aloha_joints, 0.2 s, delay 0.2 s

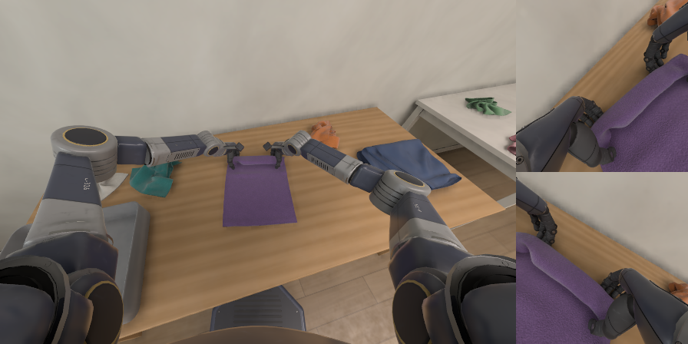R joints 24 66 -87 60 52 -46 38, 653 -82 819, -4 13 -99, 99 16 -1, 56, tips 15 12 124, 21 82 125, 4 84 125, -13 82 121, -27 83 109. L joints 23 85 -121 61 80 -26 45, 650 108 819, -4 -14 -99, -98 18 1, 55, tips 15 -12 125, 21 -81 125, 4 -83 125, -13 -82 122, -27 -84 109. Torso joints 571. Base. Head 0 52. Camera 111 0 1425, 62 0 -79, 0 -100 0
[0.402, 1.482, -2.107, 1.069, 1.390, -0.454, 0.794, 0.58, 0.015, -0.012, 0.125, 0.021, -0.081, 0.125, 0.004, -0.083, 0.125, -0.013, -0.082, 0.122, -0.027, -0.084, 0.109, 0.411, 1.148, -1.517, 1.045, 0.912, -0.802, 0.664, 0.58, 0.015, 0.012, 0.124, 0.021, 0.082, 0.125, 0.004, 0.084, 0.125, -0.013, 0.082, 0.121, -0.027, 0.083, 0.109, 0.571, 0.000, 0.000, 0.000, -0.002, 0.902]

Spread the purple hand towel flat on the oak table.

[0.406, 1.485, -2.109, 1.080, 1.379, -0.454, 0.807, 0.45, 0.015, -0.018, 0.125, 0.021, -0.074, 0.125, 0.004, -0.075, 0.125, -0.013, -0.075, 0.122, -0.027, -0.077, 0.109, 0.415, 1.147, -1.518, 1.053, 0.909, -0.803, 0.667, 0.44, 0.015, 0.019, 0.124, 0.021, 0.074, 0.125, 0.004, 0.076, 0.125, -0.013, 0.075, 0.121, -0.027, 0.077, 0.109, 0.571, 0.000, 0.000, 0.000, 0.000, 0.902]
